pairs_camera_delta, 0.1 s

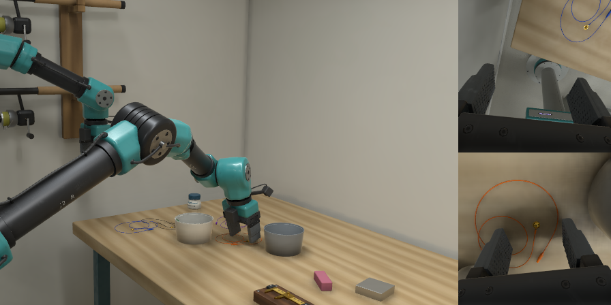R 44 229 1553, 15 92 35, 71 14 -69, 66. L -402 16 1658, -3 98 17, 72 14 -68, 94. Camera 521, 3 -98 -17

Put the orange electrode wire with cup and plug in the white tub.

R: position x=+0 y=+1 z=+0 rotation rx=+0.0 ry=+0.1 rz=+0.0 | L: position x=+0 y=+0 z=+0
